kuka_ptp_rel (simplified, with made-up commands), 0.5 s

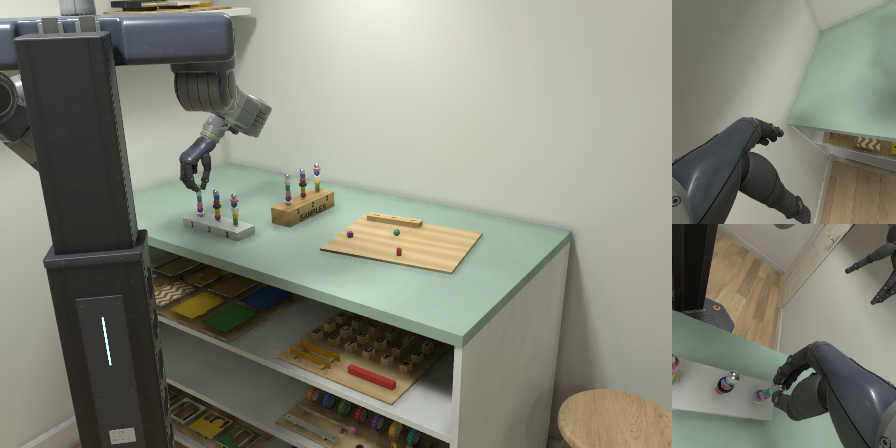R joints 15 69 -63 25 92 -94 -111, 576 -152 121, 1 0 -100, -45 89 0, 8, tips 16 35 124, 24 57 125, 7 58 125, -9 40 63, -21 39 57. L joints -44 40 52 113 -24 -98 -24, 495 182 246, 0 0 -100, -100 0 0, 96, tips 15 12 123, 21 -106 124, 4 -106 125, -13 -107 122, -28 -104 102. Torso joints 661. Base. Camera -1255 -245 683, 92 -15 -36, -17 -98 -2

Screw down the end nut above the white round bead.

R: PTP_REL {A1 11.47, A2 -5.77, A3 -1.98, A4 19.37, A5 -0.99, A6 11.71, A7 24.90}
R: GRIP(0.0)
R: SET_thumb({thumb_x 0.0, thumb_y 1.9, thumb_z -0.7})
R: SET_index({index_x -0.2, index_y -1.4, index_z -0.3})
R: SET_middle({middle_x 0.0, middle_y -1.1, middle_z -0.3})
R: SET_ring({ring_x -0.9, ring_y 0.0, ring_z -4.1})
R: SET_little({little_x 0.2, little_y 0.5, little_z -2.8})
L: PTP_REL {A1 -0.04, A2 0.07, A3 -0.09, A4 0.11, A5 -0.11, A6 -0.13, A7 0.00}
